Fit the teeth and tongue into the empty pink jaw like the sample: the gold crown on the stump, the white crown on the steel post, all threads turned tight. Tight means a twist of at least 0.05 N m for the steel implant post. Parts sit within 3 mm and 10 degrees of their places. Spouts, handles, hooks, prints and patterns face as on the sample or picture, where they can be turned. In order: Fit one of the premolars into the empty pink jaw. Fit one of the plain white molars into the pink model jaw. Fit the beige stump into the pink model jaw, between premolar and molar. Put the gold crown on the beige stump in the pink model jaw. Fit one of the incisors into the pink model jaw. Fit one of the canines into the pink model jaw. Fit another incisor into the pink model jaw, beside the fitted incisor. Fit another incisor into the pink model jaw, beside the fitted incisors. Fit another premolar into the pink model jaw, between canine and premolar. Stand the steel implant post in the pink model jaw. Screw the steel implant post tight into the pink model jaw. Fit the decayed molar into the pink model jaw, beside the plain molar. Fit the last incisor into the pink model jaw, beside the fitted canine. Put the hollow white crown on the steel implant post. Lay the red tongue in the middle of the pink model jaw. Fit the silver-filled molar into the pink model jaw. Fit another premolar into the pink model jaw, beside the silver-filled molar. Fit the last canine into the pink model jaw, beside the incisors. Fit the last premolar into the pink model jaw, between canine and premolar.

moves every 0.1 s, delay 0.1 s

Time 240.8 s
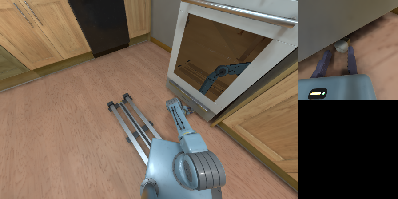C554 R621748384592534521522500402045e546657350 E512554

hold
R500501500
R502501500
R505501499499499500500
R506502499e508500500
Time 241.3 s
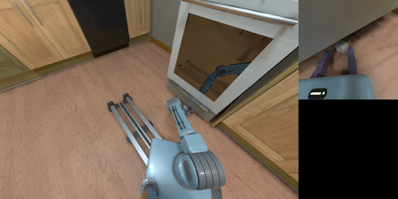C554 R621748384592534521523500403045e547656350 E512554

R506502499e509499500
R505501500e508500500
R505501502
R506501502
R506501501
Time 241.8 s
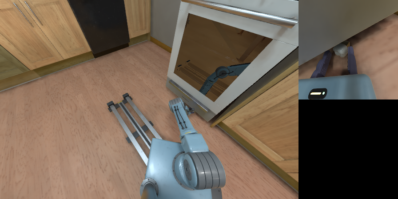C554 R624749384592534522523499403045e551657350 E512554

R505501501e509499500
R505501502e515498501
R504500503e513498501
hold
hold
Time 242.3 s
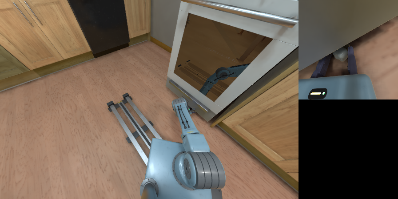C554 R627749385592534521523499403045e556657350 E512554

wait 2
R500500500500500500485
hold
R500499500501500501500
hold
R500500501500500500500
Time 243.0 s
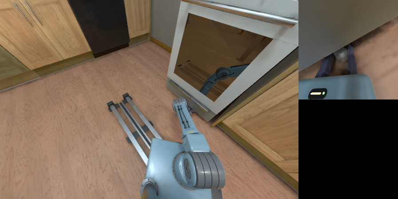C554 R627749385591534522523500403036e556656350 E512554

R500501500
R500500500500500500490
hold
hold
hold
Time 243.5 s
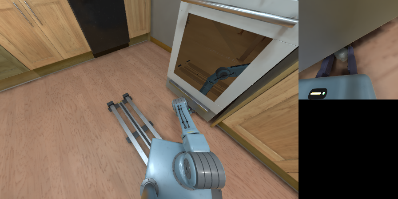C554 R627749385591534522523500403035e556656350 E512554

hold
R497498497
R493495494
R485495489
R478496483
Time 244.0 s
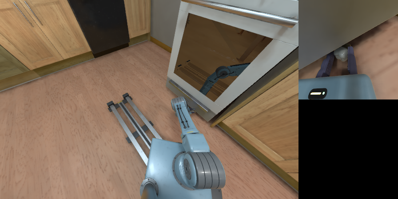C554 R625748383591534522523500403035e555655351 E512554

R472495479
R469493477
R472491479
R477490482
R486493489
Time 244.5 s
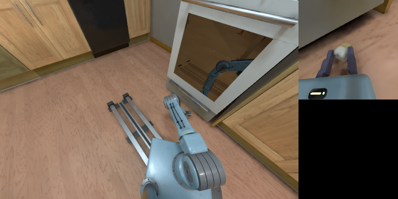C554 R610744372591534522524500403035e540649352 E512554

hold
hold
hold
hold
R494506496
R489511492
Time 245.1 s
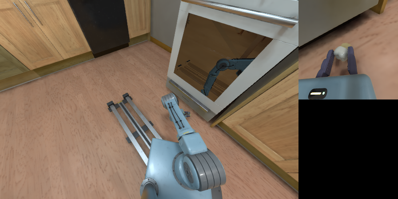C554 R608743371591534522523500403035e536647352 E512554

R490513492
R494511495
R497509498
R499506500
R500503500
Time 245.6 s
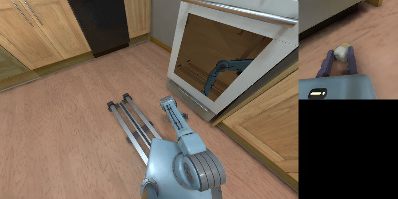C554 R604748368591534522523500403035e534652350 E512554

hold
hold
R500500499500500500514
hold
R499500498
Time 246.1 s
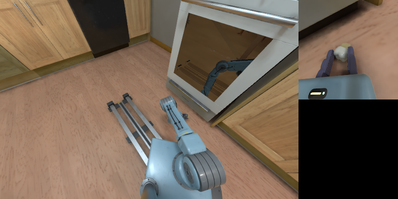C554 R604749368591534522523500403038e534652350 E512554

R498498498
R495490497
R492483497500501501500
R494487498500503504500
R498496499501505507497
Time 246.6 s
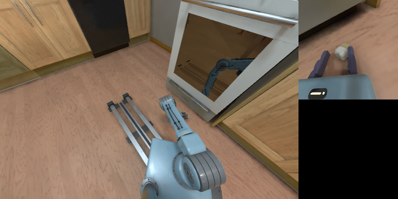C554 R602745366591535522523500403049e532648351 E512554

R501500500501509510500
R500501501501512512500
R500501500501513513500
R500501500501514513500
R500501500500515513500
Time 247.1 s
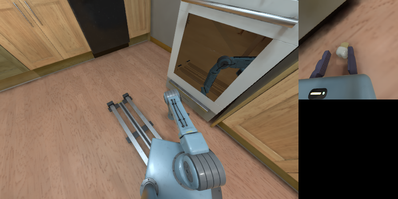C554 R601744366586551507505505400046e541638355 E512554

R500501501500515512500
R500501500499516510500e542489501
R500500500499516509500e551491498
R500500499499513507500e550495495
R500500500499509505500e539499494
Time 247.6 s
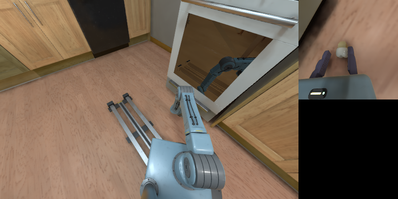C554 R601745366572567483475502403046e563630356 E512554

R500500500499505503500
hold
hold
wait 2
R500502501
R500505501500500499500
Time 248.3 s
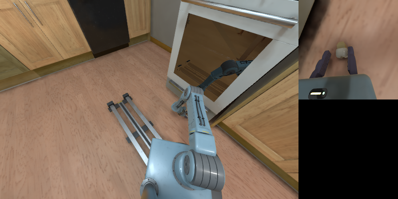C554 R601745366567571476467500406046e573630354 E512554

R499508501
R499511500
R500512500
R500512500e504512497
R501508501e507510497
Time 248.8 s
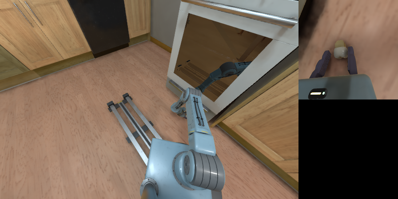C554 R601750366567570476467500406046e572635354 E512554

R501505503e507506497
R501502502
hold
hold
R500500500500501500481
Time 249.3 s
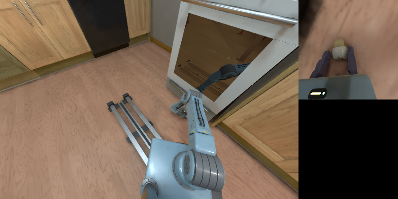C554 R601752367567570476467500406046e574638353 E512554

hold
hold
hold
hold
hold
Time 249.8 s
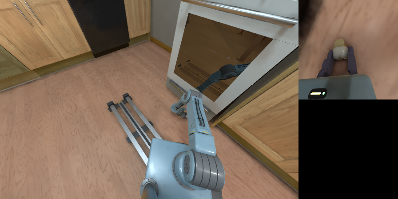C554 R601752367567570476466500406033e575638353 E512554

R500500500500499500492
hold
hold
hold
hold
R499491500
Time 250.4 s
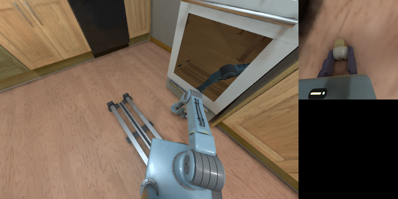C554 R601752367567570476467500406033e574638353 E512554

R498480499
R491471494
R483466488
R479464485500501500500
R479463483
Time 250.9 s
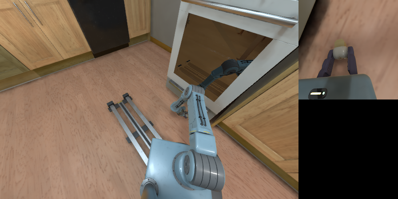C554 R597741364567570477467500406033e573626355 E512554

R478463483
R479464484500500501500
R483471486
R488479490
R494490495
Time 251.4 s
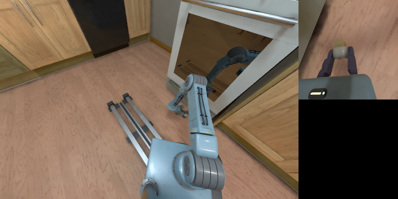C554 R586722356566571477467501406033e567605355 E512554

hold
hold
hold
hold
R500496509506501501500
R500491520514503502500
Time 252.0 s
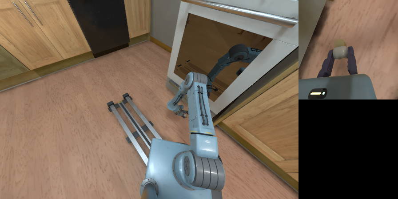C554 R585719355566571476466500406033e566603355 E512554

R500484530521505504500
R499479536526506507500
R497474538527507509500
R494473535525507511500
R492470533524507513500
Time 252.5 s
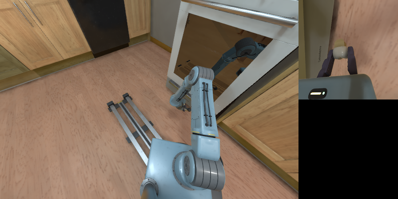C554 R584711371558581500456532416033e568590351 E512554

R491469529522506513500
R489468525519506514500e518471483
R488467522517506515500e521473482
R488467518515506516500e521474480
R486466514513506517500e519474479
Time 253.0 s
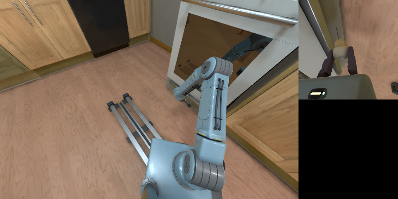C554 R579694386539588528437547439033e576573343 E512554

R486466509510506517500e518475478
R486465506508506517500e516475477
R486466501506506516500e513475477
R487467496504506515500e508475477
R488468492501506515500e503474476
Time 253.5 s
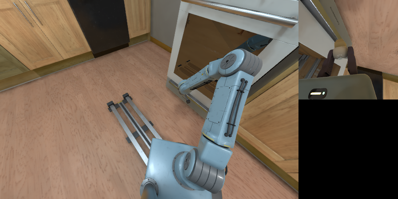C554 R571675391515590541417535456033e584560331 E512554

R489469489499506515500e500474475
R490470485498506513500e507478474
R492471482496506512500e517484472
R494473479494507511500e522487471
R495474475492508509500e524490471
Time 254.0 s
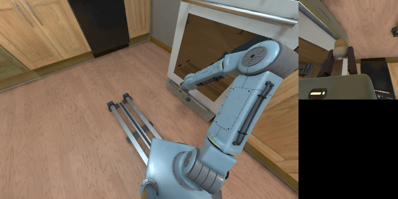C554 R566658384497592539407511466033e588547317 E512554

R497474471491509507500e521490471
R500475468490510507500e516488470
R502476466489510505500e512488470
R504477464488511503500e513491470
R507477462487513501500e513492469
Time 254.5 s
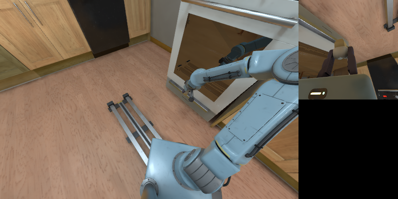C554 R565644369489596526402494483033e597540300 E512554

R510478461487514499500e509491469
R512478460487515497500e502488469
R513479460488516496500e499488469
R512482465490514496500e499491474
R510487475492510496500e500495482
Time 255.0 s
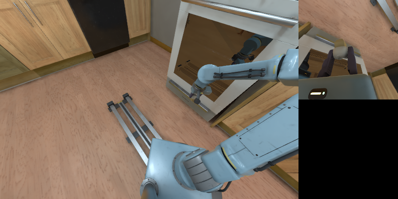C554 R570631348496600507401495511033e599534283 E512554

R506493485495506497500e500498491
R503498495
hold
hold
R500500500
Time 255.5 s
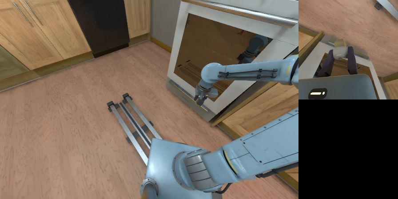C554 R572627341500600499402500521033e599532278 E512554

R500498500
R500494500e500494500
R500489500e500488501
R500485500e500484502
R500482500e500481501
R500478500e500479500
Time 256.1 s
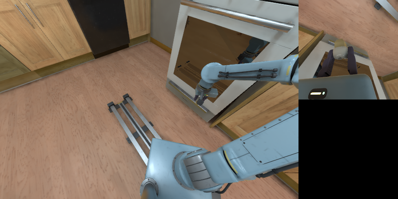C554 R572627341500600499402500521033e599532278 E512554

R500473500e499477497
R500474500e499478498
R500477500e499478499
R500479500e500478500
R500480500e500479500
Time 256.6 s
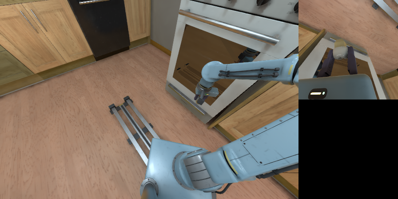C554 R572626341500600500402500521033e599532277 E512554

R500478500e500479500
R500479500e500479500
R501479500e500479500
R500480500e500479501
R500479500e500479500
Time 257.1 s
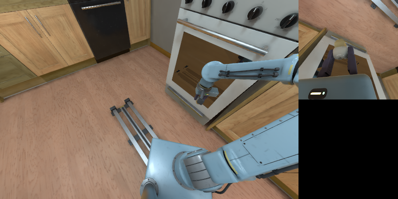C554 R572626341500600500402500521033e599532277 E512554

R500480500e500479500
R500479500e500479500
R500479500e500479500
R500479500e500479500
R500479500e500479500
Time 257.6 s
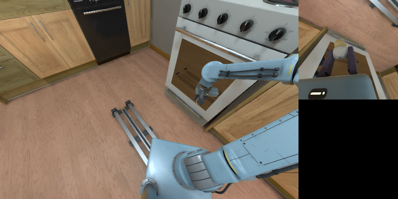C554 R572626341500600500402500521033e599532277 E512554

R500479500e500479500
R500480500e500480500
R500481500e500480500
R500479500e500479500
R500480500e501480501
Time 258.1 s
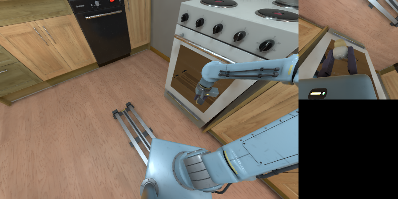C554 R572626341500600500402500521033e599532277 E512554

R500479500e500479500
R500480500e500480500
R500480500e500480500
R500483500e501481502
R500488500e502484504
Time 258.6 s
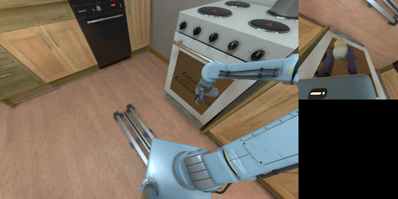C554 R572626341500600500402500521033e599532277 E512554

R500493500e501490503
hold
hold
hold
hold
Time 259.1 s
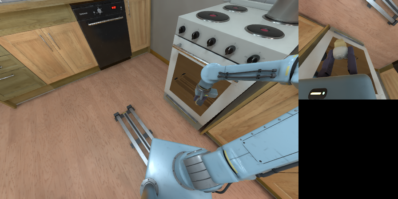C554 R572628341500600499402500521033e599532278 E512554

hold
R500498500
R500495500e500495500
R500490500e500490500
R500486500e500486501
R500483500e500482500
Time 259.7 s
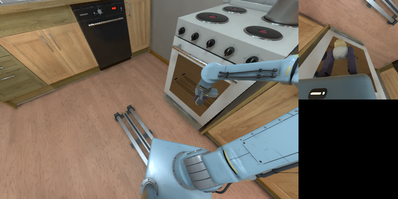C554 R572627341500600499402500521033e599533278 E512554

R500478500e500479499
R500474500e499477498
R500473500e498477497
R500476500e499478498
R500479500e500480500
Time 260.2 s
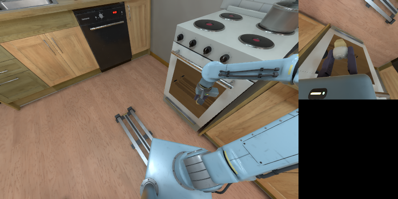C554 R572626341500600500402500521033e599533277 E512554

R500480500e500480500
R500481500e500480501
R500479500e500479500
R500480500e500479500
R500479499e500479500
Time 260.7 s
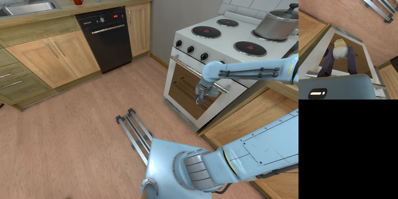C554 R572626341500600500402500521033e599533277 E512554

R500478500e500478500
R500479500e500479501
R500479500e500479500
R500480500e500480500
R500479500e500479500
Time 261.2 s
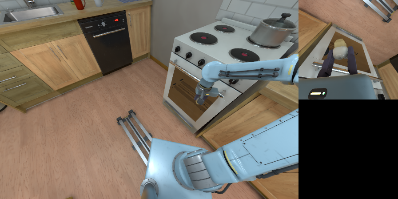C554 R572626341500600500402500521033e599533277 E512554

R500479500e500479500
R500480500e500479501
R500479500e500479500
R500479500e500479500
R500478500e500479500
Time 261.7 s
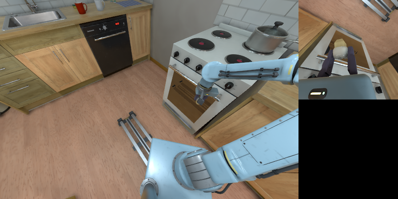C554 R572626341500600500402500521033e599533277 E512554

R500480500e500480500
R500479500e500480500
R500480500e500480501
R500481500e500480501
R500483500e501480502
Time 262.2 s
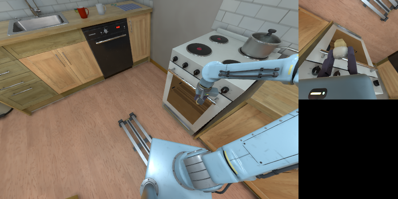C554 R572626341500600499402500521033e599533277 E512554

R500486500e502482504
R500491500e501488503
R500495500
hold
hold
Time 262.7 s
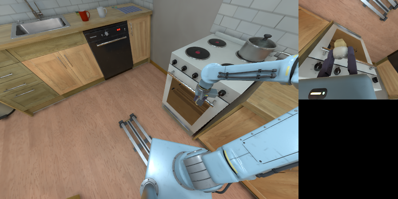C554 R572628341500600499402500521033e599532278 E512554

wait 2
B499499499
B498499496
B497498492
B497496488
B496494483
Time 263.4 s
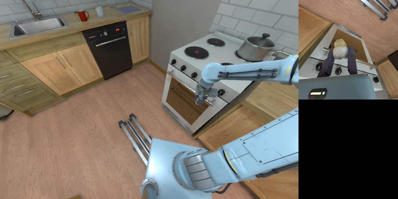C554 R572627341500600500402500521033e599532278 E512554

B494493480
B493492476
B492490473
B490487469
B489485466
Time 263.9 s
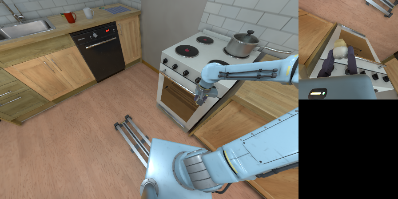C554 R572627341500600499402500521033e599532277 E512554

B488483461
B487480457
B487477455
B486474453
B484471449
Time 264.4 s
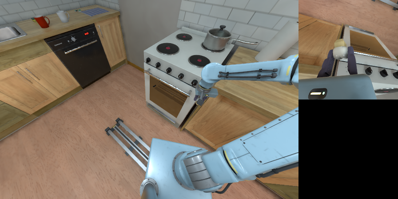C554 R572627341500600500402500521033e599532278 E512554

B484467445
B484462442
B484459440
B485455438
B487451436
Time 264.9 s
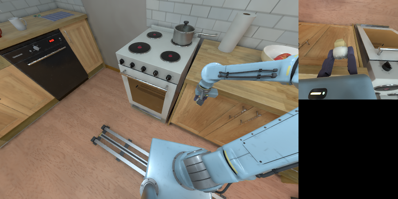C554 R572627341500600499402500521033e599532278 E512554

B488446433
B490442431
B492439429
B495435427
B499433427
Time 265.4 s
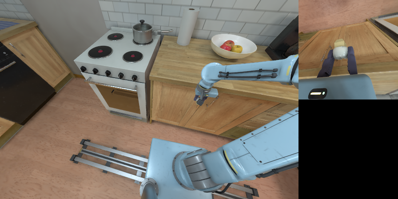C554 R572627341500600499402500521033e599532277 E512554

B503431426
B507428423
B511427423
B516427424
B520427422
